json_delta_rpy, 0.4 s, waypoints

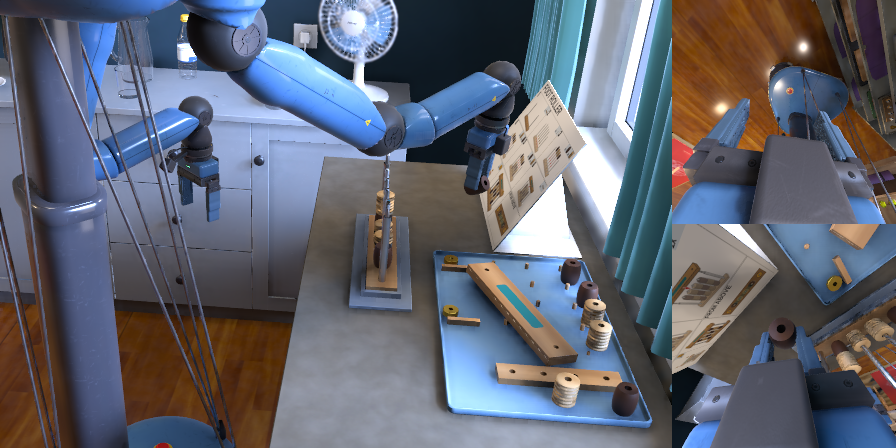R 691 -190 155, -2 10 -99, -96 -29 -1, 34. L 256 233 24, 0 0 -100, 10 -100 0, 94. Base. Camera -476 -1188 832, 55 69 -47, 80 -60 4

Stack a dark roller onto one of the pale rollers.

{"right": {"position": {"x": -29.5, "y": 21.0, "z": 12.9}, "rotation": {"roll": -14.9, "pitch": -4.4, "yaw": 9.2}, "grip": 0.00}, "left": {"position": {"x": 0.0, "y": 0.0, "z": -0.1}}, "base": {"forward": -0.7, "left": 0.0, "turn_left": 0.0}}
